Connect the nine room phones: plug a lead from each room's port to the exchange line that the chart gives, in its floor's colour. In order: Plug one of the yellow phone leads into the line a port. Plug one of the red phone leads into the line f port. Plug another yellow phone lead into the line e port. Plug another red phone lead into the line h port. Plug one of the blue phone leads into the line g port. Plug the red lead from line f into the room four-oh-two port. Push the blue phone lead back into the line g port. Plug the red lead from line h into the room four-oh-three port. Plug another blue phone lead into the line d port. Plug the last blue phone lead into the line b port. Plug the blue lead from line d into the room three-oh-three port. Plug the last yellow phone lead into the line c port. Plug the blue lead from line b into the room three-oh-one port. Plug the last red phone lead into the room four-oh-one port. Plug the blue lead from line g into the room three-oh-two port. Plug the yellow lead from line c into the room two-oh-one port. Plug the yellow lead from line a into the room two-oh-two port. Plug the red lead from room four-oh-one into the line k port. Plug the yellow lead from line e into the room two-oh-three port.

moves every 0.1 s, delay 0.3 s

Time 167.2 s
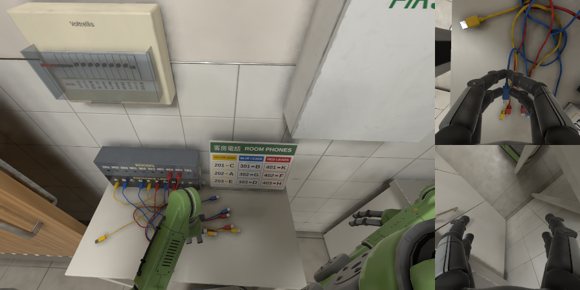C549 R631668296500600500428500570126t518426647i518574647m482574647r482426647e568630260 L471685305501600500467500594000t519503647i518494648m482486646r482510646e445640234

L467475513500472501500
L466472515500471501500
L464473520500469501500
L463475526500468501500
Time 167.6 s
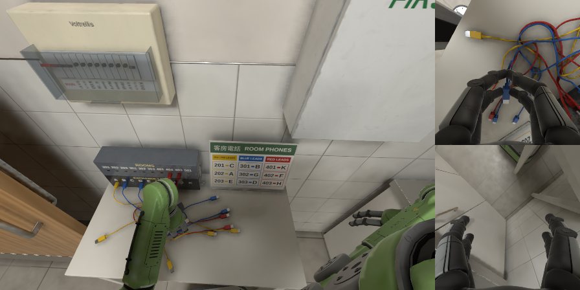C549 R631668296500600500428500570126t518426647i518574647m482574647r482426647e568630260 L455679310501600499431501573000t519503646i518494648m482486646r482510646e446638238

L464475531500469501500
L467477535500472501500
L472489538500478501500
L479501539500485501500
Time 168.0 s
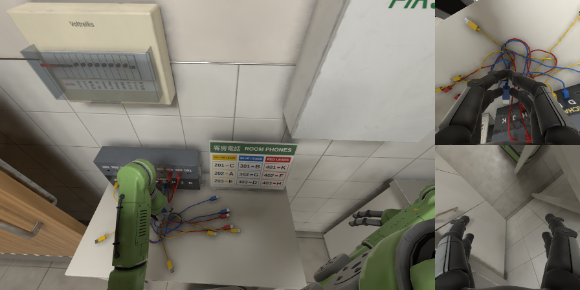C549 R631668296500600500428500570126t518426647i518574647m482574647r482426647e567630260 L440668320500600499406501534000t519503646i518494648m482486646r482510646e445631251

L486506535500492500500
L491506529501497500500
L496503519
L498499511
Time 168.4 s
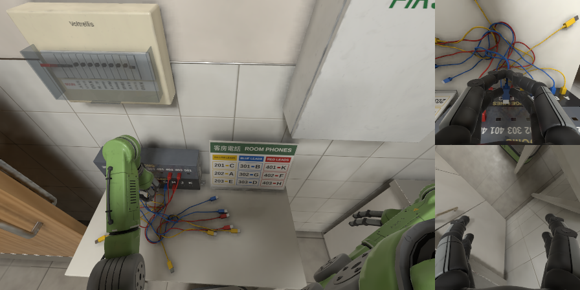C549 R631668296500600500428500570126t518426647i518574647m482574647r482426647e568630260 L430665336500600498400500505000t519503646i518494648m482486646r482510646e441628268

L500498504
hold
hold
hold
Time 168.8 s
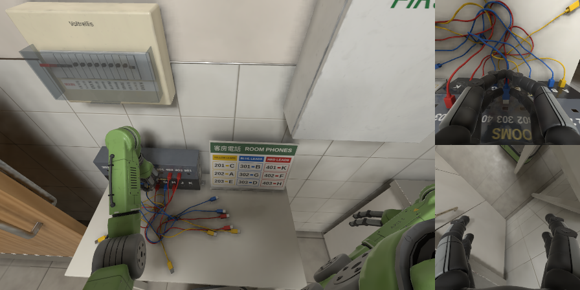C549 R631668296500600500428500570126t518426647i518574647m482574647r482426647e568630259 L428666344500600498400500504000t519503646i518494648m482486646r482510646e440628273

L499500500
hold
hold
hold
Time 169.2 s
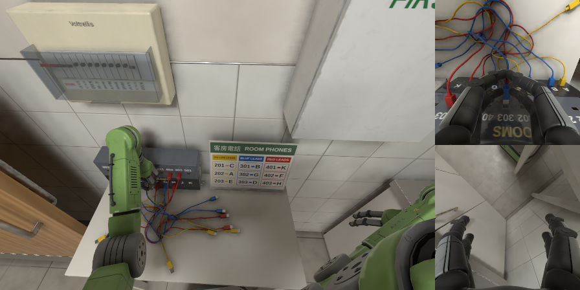C549 R631668296500600500428500570126t518426647i518574647m482574647r482426647e568630259 L428666344500600499400500504000t519503646i518494648m482486646r482510646e440629273

hold
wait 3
L500500501
L500500503
L500499505
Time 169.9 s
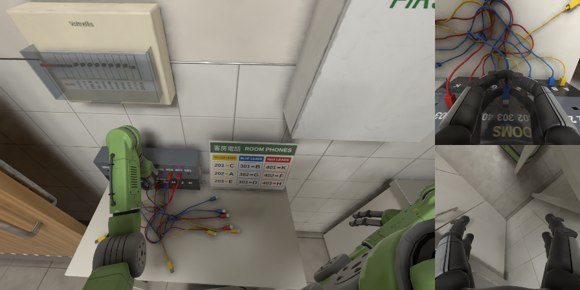C549 R631668296500600500428500570126t518426647i518574647m482574647r482426647e568630259 L428666345500600499400500504000t519503646i518494648m482486646r482510646e440629273

L500499505e500496505
L499499505e500495505
L499499504e500495504
Re500501500 L499499504e500496504
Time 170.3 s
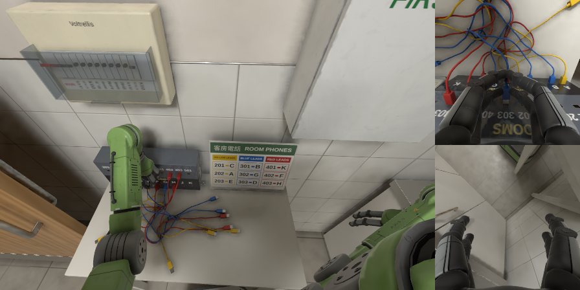C549 R631668296500600500428500570126t518426647i518574647m482574647r482426647e568631259 L428666347500600498400500504000t519503646i518494648m482486646r482510646e440628275

Re500502500 L500499505e500496504
L500499506
L499499507
L499499508
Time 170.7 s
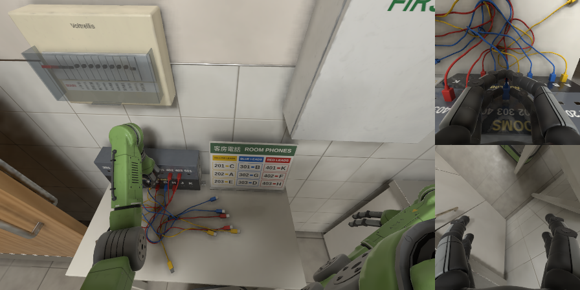C549 R631668296500600500429500570126t518426647i518574647m482574647r482426647e568631260 L428667349500600499400500504000t519503646i518494648m482486646r482510646e440627278

L500499508
L500500507
L500499507
L499499505
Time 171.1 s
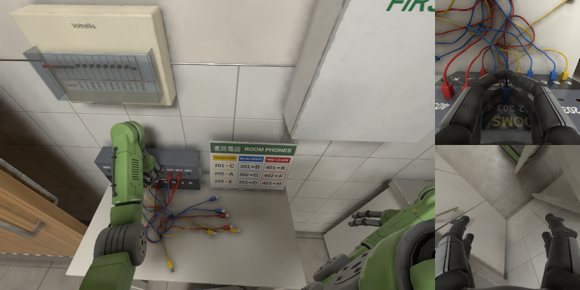C549 R631668296500600500428500570126t518426647i518574647m482574647r482426647e568631261 L428667352500600498400500504000t519503646i518494648m482486646r482510646e439626280

L499499503
L499499501
L499499499
L499499498
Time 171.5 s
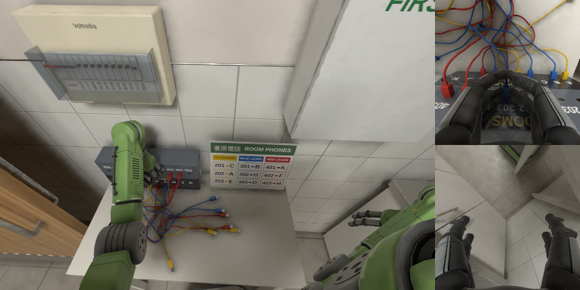C549 R631668296500600500428500570126t518426647i518574647m482574647r482426647e568631261 L428667352500600498400500504000t519503646i518494648m482486646r482510646e439626280

L500499498
hold
hold
Lt500472480i500542467m500540474r500461472
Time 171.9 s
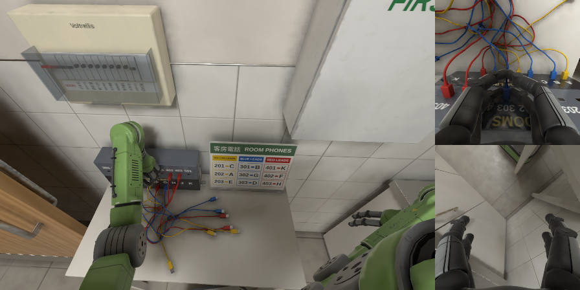C549 R631669296500600500428500570126t518426647i518574647m482574647r482426647e568631260 L428666350500600499400500504000t519503646i518494648m482486646r482510646e439626278

Lt500487490i500525483m500526487r500476486
Lt500507499i500500496m500505498r500498498
Lt500515501i500488499m500496501r500508501
L499500498t500514501i500487500m500495500r500508500
Lt500509501m500495500r500507500
Lm500497500r500503500
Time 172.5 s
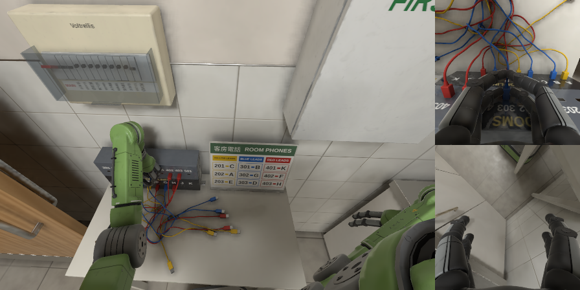C549 R631669296500600500428500570126t518426647i518574647m482574647r482426647e568631259 L429666350500600499400500504000t519507645i518494646m482486646r482513646e440626278

Lm500499500
L499496499r500499500
L500490498
L502487491
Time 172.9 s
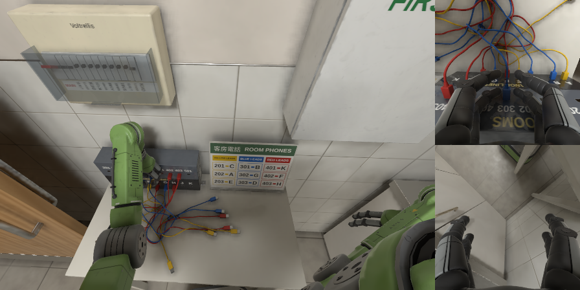C549 R631669296500600500428500570126t518426647i518574647m482574647r482426647e568631259 L428667350500600499400500504021t519519647i518482646m482481646r482519647e440626278

L505490479500501500500m500501500
L509497467500503500500
L515504458500508500500
L521511456500514500500
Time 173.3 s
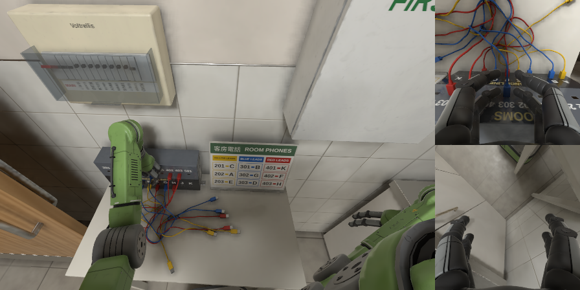C549 R631669296500600500428500570126t518426647i518574647m482574647r482426647e568631259 L429663347500600499400500504021t519519647i518481646m482481646r482519646e440625274

L526520460499520500500
L529525465499525500500
L532525469499528500500
L535523472499531500500
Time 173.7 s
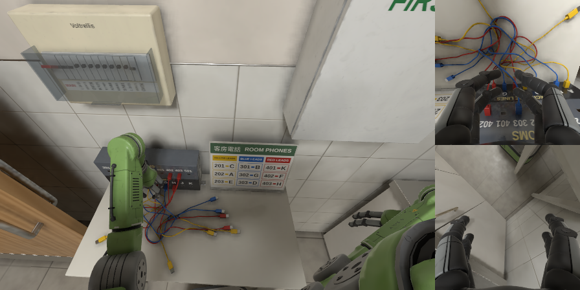C549 R631668296500600500429500570126t518426647i518574647m482574647r482426647e568631260 L436665331500600500402500519021t519519647i518481646m482482646r482519646e444630257

L537523477500532499500
L539524480500532499500
L539525484500531499500
L541522487500531499500
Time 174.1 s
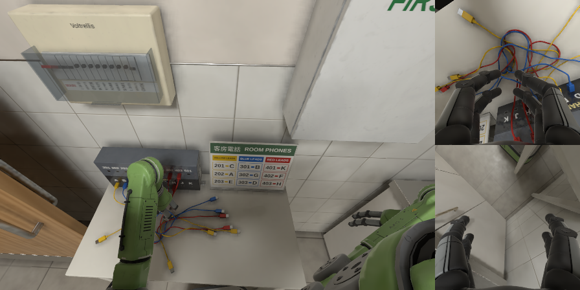C549 R631669296500600500428500570126t518426647i518574647m482574647r482426647e568631260 L451676318499600500419499559021t519519647i518481646m482482646r482519646e447636243

L545514490500532499500
L549507493500532499500
L551505495500530499500
L551505497500526499500
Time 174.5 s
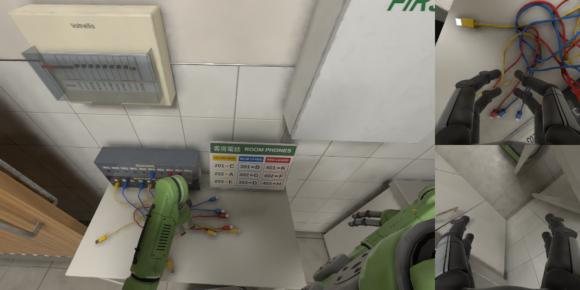C549 R631669296500600500428500570126t518426647i518574647m482574647r482426647e568631260 L469686312499600500455500590021t519519647i518481646m482482646r482519646e447638240

L550506499500520498500
L544505500500513498500
L536504502500506499500
L527503503500502499500
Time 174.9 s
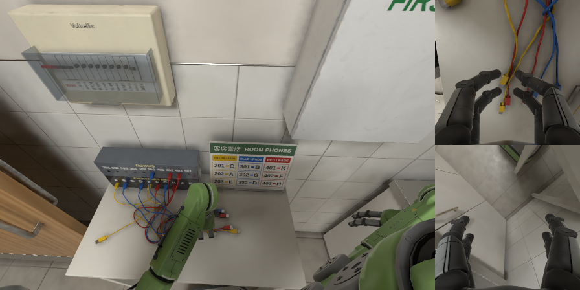C549 R631669296500600500428500570126t518426647i518574647m482574647r482426647e567631260 L491689310499600500496500600021t519519647i518481646m482482646r482519646e452638247

L518502503
L510501501
L504500500
hold
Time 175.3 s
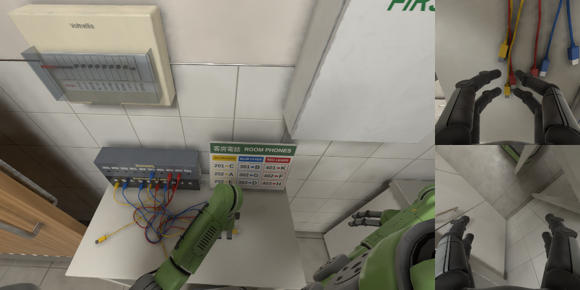C549 R630669296500600500428500570126t518426647i518574647m482574647r482426647e567631260 L505691311499600499505501600021t519519647i518481646m482482646r482519646e458638252

hold
L499499499
hold
hold
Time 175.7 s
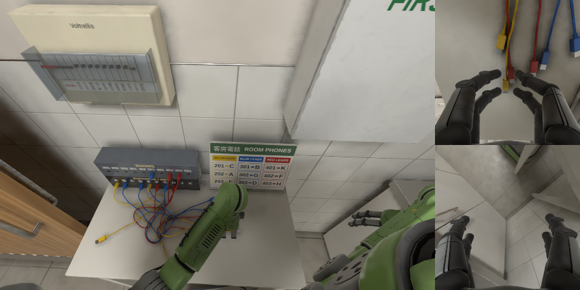C549 R630669296500600500428500570126t518426647i518574647m482574647r482426647e567631260 L507691312500600500505500600021t519519647i518481646m482482646r482519646e459638252

hold
L505501499500500499500
L511502499500500497500
L513503499500500497500
L514503498500500497500
L514504498500500497500
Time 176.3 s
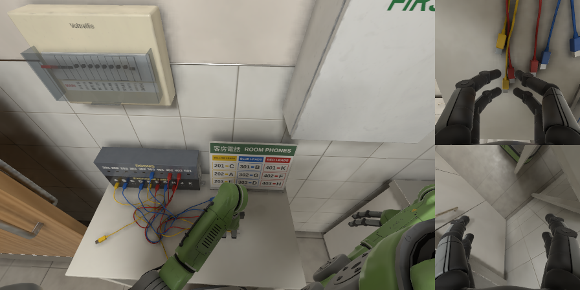C549 R630669296500600500428500570126t518426647i518574647m482574647r482426647e567631260 L509692311501600499505500600021t519519647i518481646m482482646r482519646e460638253

L513505498501500497500
L513506498501500497500
L512507498500500497500
L507509499
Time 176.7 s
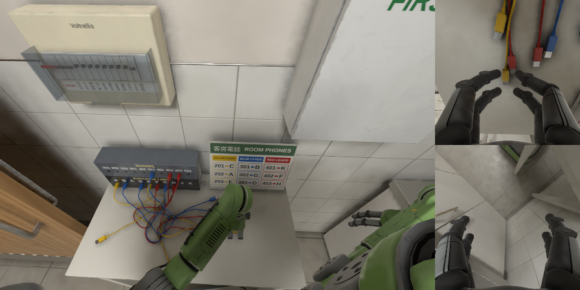C549 R630669296500600500428500570126t518426647i518574647m482574647r482426647e567631260 L515693311505600499505500600021t519519647i518481646m482482646r482519646e462639254

L502510499
L499508499
L499505499t500497500i500502500m500502500r500498500
Lt500495500i500504500m500505500r500495500
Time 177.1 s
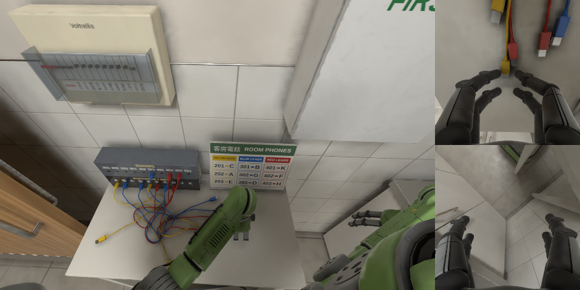C549 R630669296500600500428500570126t518426647i518574647m482574647r482426647e567631260 L520698311507600499505500600021t519519647i518481646m482482646r482519646e463639255

L499500499t500495500i500504500
Lt500495500i500505500m500505500r500495500
Lt500495500i500505500m500505500r500495500
Lt500500499i500499500m500505500r500495500
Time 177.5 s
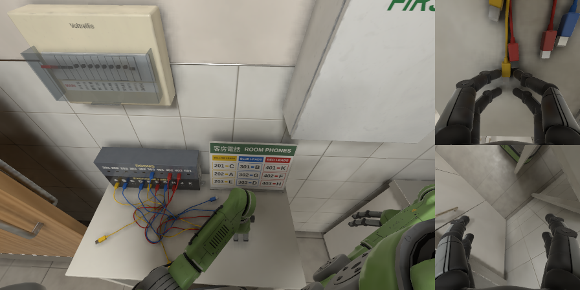C549 R630669296500600500428500570126t518426647i518574647m482574647r482426647e567631260 L520699311508600499505500600014t519514647i518484646m482485646r482515647e463640255

Lt500501499m500505500r500495500
Li500500499m500505500r500495500
Lm500505500r500495500
Lt500494498i500510497m500508496r500492496
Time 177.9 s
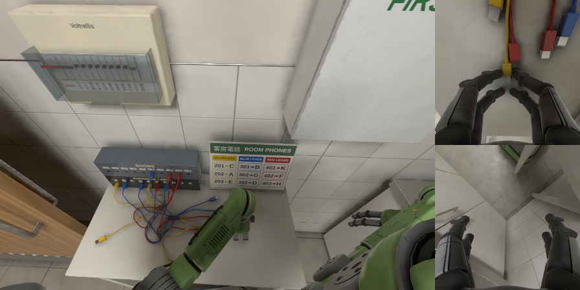C549 R630669296500600500428500570126t518426647i518574647m482574647r482426647e567631260 L520699311508600499505500600013t519513647i518484647m482490647r482510647e462640255

Lt500482492i500527488m500524486r500476486
Lt500472484i500539475m500537472r500463472
Lt500470481i500541472m500539469r500461469
Lt500470482m500538470
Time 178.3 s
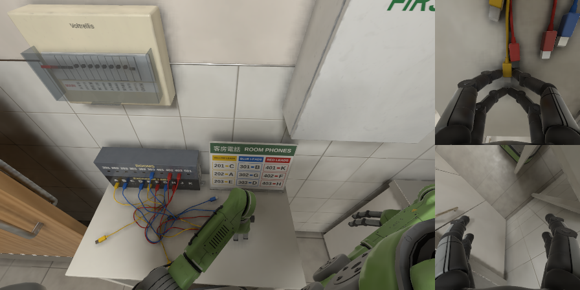C549 R630669296500600500428500570126t518426647i518574647m482574647r482426647e567631260 L520699311508600499505500600011t519513646i518486646m482494646r482506646e462640255

Lr500462471
hold
hold
L502499498500502500500
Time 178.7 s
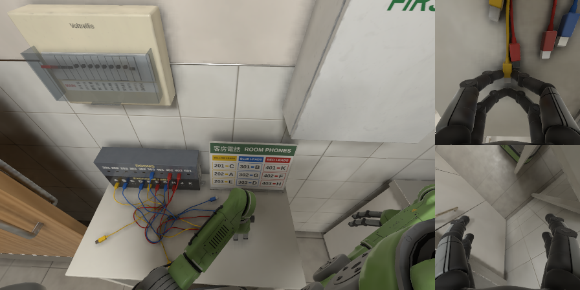C549 R630669296500600500428500570126t518426647i518574647m482574647r482426647e567631260 L520699311508600499505500600008t519511645i518487646m482496645r482505645e462640255

L506499495500504500500
L509498491500507500500
L511498488500509499500
L512499486500509499500
L510500485500509500500
L509500488500507500500
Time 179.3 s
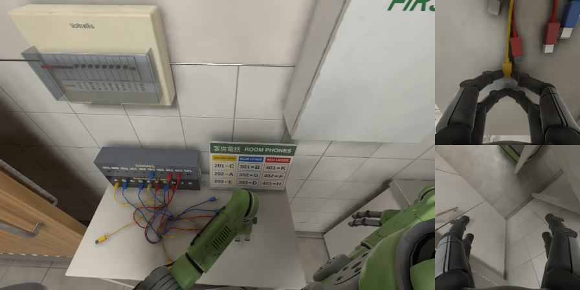C549 R630669296500600500428500570126t518426647i518574647m482574647r482426647e567631260 L524699308508600499515500599008t519511645i518487646m482496645r482505645e464639254

L507500493500505500500t500478488i500532481m500530480r500470480
Lt500492497i500512496m500511495r500489495
L500499498t500501500i500500501m500499500r500501500
Lt500501500i500499500
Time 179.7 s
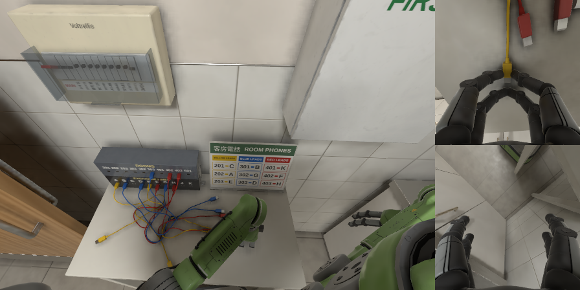C549 R630669296500600500428500570126t518426647i518574647m482574647r482426647e567631260 L528699304507600498524500597008t519511645i518487646m482496645r482505645e465639254

Lt500501499i500499499m500499499r500501499
Lt500501500i500499499m500499500r500501500
Lt500505500i500496500m500494500r500506500
Lt500506501i500495500m500490501r500509501
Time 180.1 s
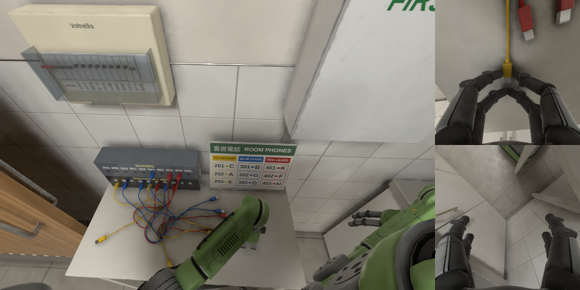C549 R630669296500600500428500570126t518426647i518574647m482574647r482426647e567631260 L528699303507600498526500597013t519514646i518485647m482493646r482507646e465639253

Lr500509501
Lt500501501i500500501m500494501
L499499499t500499500i500501500m500497500
L499493499m500498500r500502500
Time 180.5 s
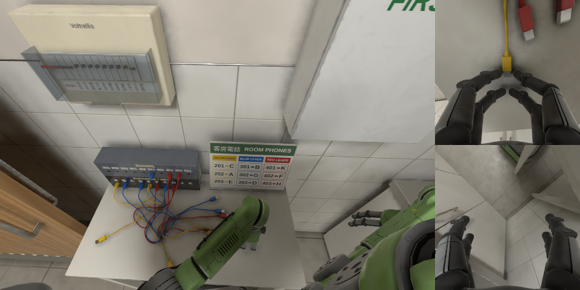C549 R630669296500600500428500570126t518426647i518574647m482574647r482426647e567631260 L528699303507600498525500597022t519519646i518481646m482486646r482514646e465639254

L498487500i500501500
L493486501501501504500
L488488502502501508500
L482492504502500506500
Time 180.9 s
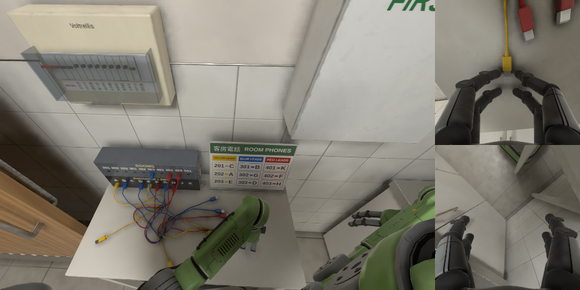C549 R630669296500600500428500570126t518426647i518574647m482574647r482426647e567631260 L528697303507600498525500597021t519519646i518481646m482482646r482518646e465639254

L479495504
L480497504
L483499503
L490499502
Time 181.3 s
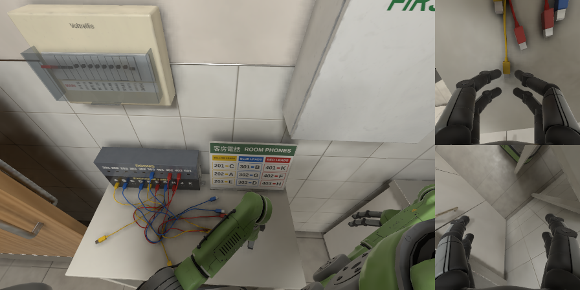C549 R630669296500600500428500570126t518426647i518574647m482574647r482426647e567631260 L522693305500600500526500597021t519519646i518482647m482482646r482519646e464638253

hold
L499500499
hold
hold
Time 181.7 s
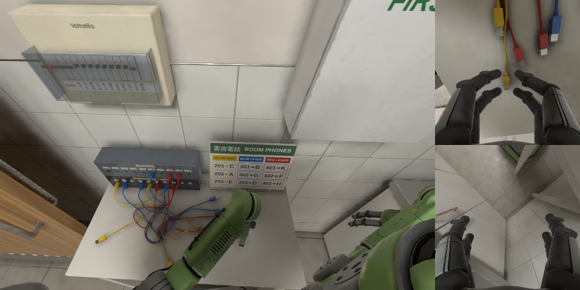C549 R631668296500600500428500570126t518426647i518574647m482574647r482426647e567631260 L517692306500600500526500597021t519519646i518482647m482482646r482519646e462638252

hold
hold
L497506499500497500500
L496512499500495500500
L497513499
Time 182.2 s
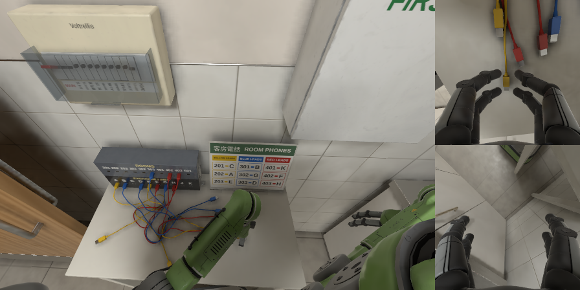C549 R630669296500600500428500570126t518426647i518574647m482574647r482426647e567631260 L516693306500600500526500597021t519519646i518482647m482482646r482519646e462638252

L498511499
L499507499
L498504499
L496502500
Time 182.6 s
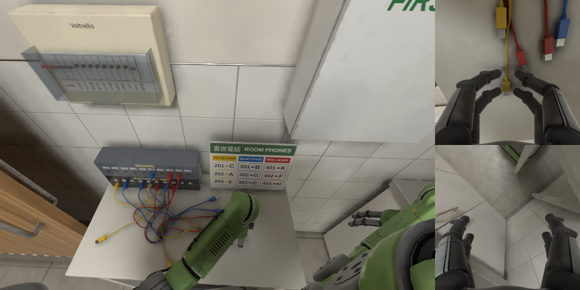C549 R630669296500600500428500570126t518426647i518574647m482574647r482426647e567631260 L515697306500600500522500598021t519519646i518482647m482482646r482519646e461640252

L493501502t500498500i500503500m500502500r500498500
L494500502t500496500i500505500m500504500r500495500
Lt500496500i500505500m500504500
Lt500496500i500505500m500504500r500495500
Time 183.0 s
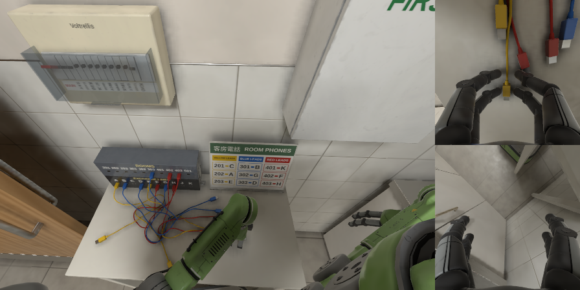C549 R630669296500600500428500570126t518426647i518574647m482574647r482426647e567631260 L514699306500600500522500598021t519518646i518482647m482482646r482519646e460640251

L500500499t500496500i500505500m500505500r500495500
Lt500496500i500505500m500499500r500499500
Lt500496501i500505500m500499500r500501500
Lt500496501i500505500
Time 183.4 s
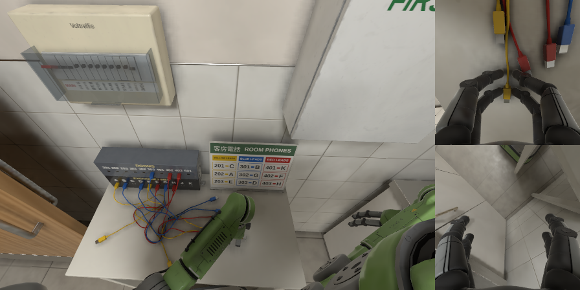C549 R630669296500600500428500570126t518426647i518574647m482574647r482426647e567631260 L513700307500600500522500598010t519513646i518487647m482485647r482514647e460640251

Lt500495500i500505500
Lt500494500i500506500
Lt500493499i500506499
Lt500493499i500506499
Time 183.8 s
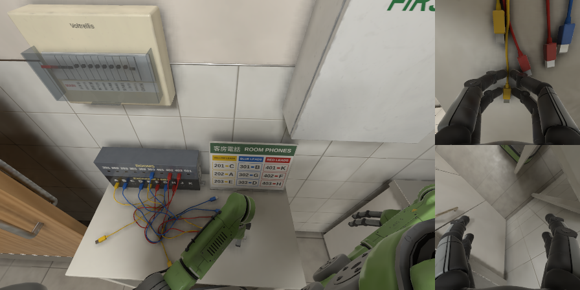C549 R630669296500600500428500570126t518426647i518574647m482574647r482426647e567631260 L514700307500600500522500598000t519508647i518493647m482484647r482515647e460640251

Lt500486493i500520490m500518493r500482493
Lt500475484i500536476m500534481r500466481
Lt500467476i500546462m500544470r500456469
hold
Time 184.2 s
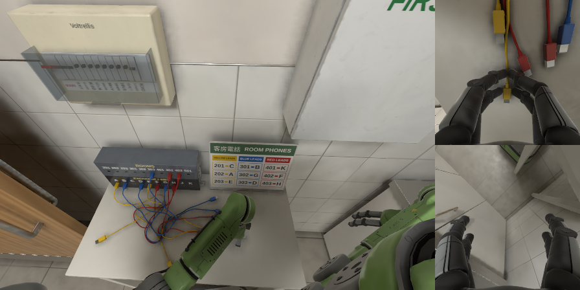C549 R630669296500600500428500570126t518426647i518574647m482574647r482426647e567631260 L514700307500600500522500598000t519506648i518494649m482485647r482515647e460640251

Lm500542471r500458470
Li500545463
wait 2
L499492499
L497484499
L489479499
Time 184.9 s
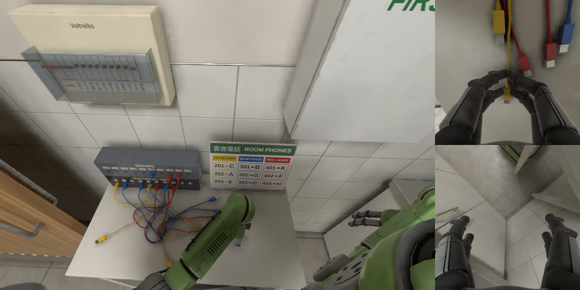C549 R630669296500600500428500570126t518426647i518574647m482574647r482426647e567631260 L514700307500600500522500598000t519503647i518494648m482487646r482511646e460640251

L478478498500499500500
L462482499500497500500
L449489500500495500500
L441493500500488501500
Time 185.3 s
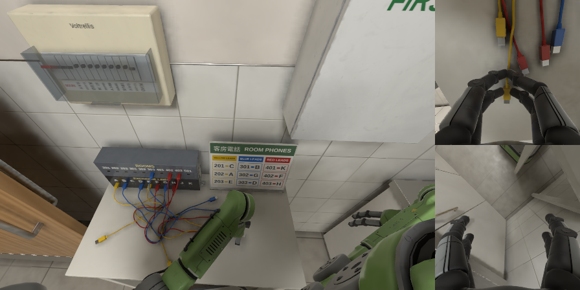C549 R630669296500600500428500570126t518426647i518574647m482574647r482426647e567631260 L510693307500600500522500598000t519503647i518494648m482487646r482511646e457639250

L438494500499481501500
L440495501499476501500
L444496502500474501500
L448495505500473501500
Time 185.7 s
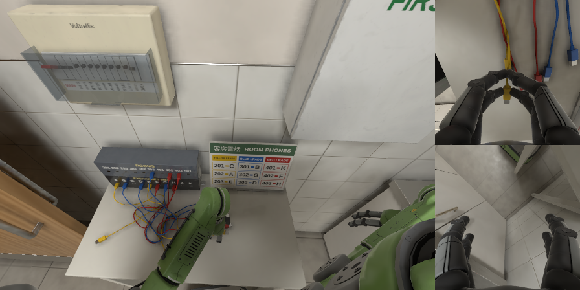C549 R631668296500600500428500570126t518426647i518574647m482574647r482426647e568631260 L486687308501600500504500600000t519503647i518494648m482487646r482511646e448639241

L451493507500473501500
L455485509500473502500
L458477511499473502500
L459470516499473501500
